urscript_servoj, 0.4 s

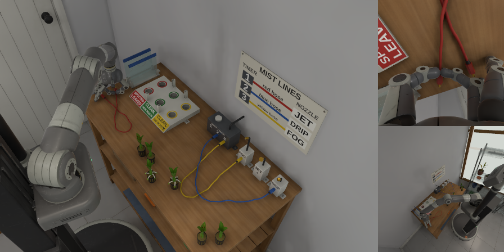R joints -59 74 14 50 -33 67 -115, 367 663 10, -2 1 -100, -98 22 2, 0, tips 0 -14 158, 30 108 170, 0 9 160, -30 108 170. Torso joints 876. Camera 239 -674 1258, 25 59 -77, 92 -39 0
servoj([-1.0251, 1.2975, 0.2419, 0.8765, -0.5727, 1.1660, -2.0088])
rq_move(255)
set_thumb([0.000, -0.014, 0.158])
set_index([0.030, 0.108, 0.170])
set_middle([0.000, 0.009, 0.160])
set_ring([-0.030, 0.108, 0.170])
set_torso([0.876])

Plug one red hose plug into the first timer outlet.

servoj([-1.0067, 1.1932, 0.2138, 0.9402, -0.5734, 1.2455, -2.0201])
set_thumb([0.000, -0.005, 0.153])
set_index([0.030, 0.099, 0.174])
set_middle([0.000, -0.004, 0.153])
set_ring([-0.030, 0.101, 0.174])
